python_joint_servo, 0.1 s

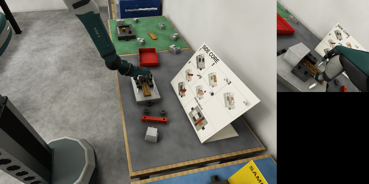R joints 2 78 85 -34 4, 691 -4 91, 22 3 -97, 97 -8 22, 33, tips 15 14 124, 15 80 125, 6 44 75. Torso joints 936. Base. Camera 469 -641 710, 19 67 -72, 96 -28 0
arm.servo_j([0.034, 1.370, 1.492, -0.589, 0.061])
arm.gripper.move(0.033)
arm.move_thumb(0.015, 0.014, 0.124)
arm.move_index(0.015, 0.080, 0.125)
arm.move_middle(0.006, 0.044, 0.075)
torso.move(0.936)
base.move(0.000, 0.000, 0.000)

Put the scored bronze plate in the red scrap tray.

arm.servo_j([0.035, 1.399, 1.348, -0.317, 0.078])
arm.move_thumb(0.015, 0.013, 0.125)
arm.move_middle(0.007, 0.043, 0.074)
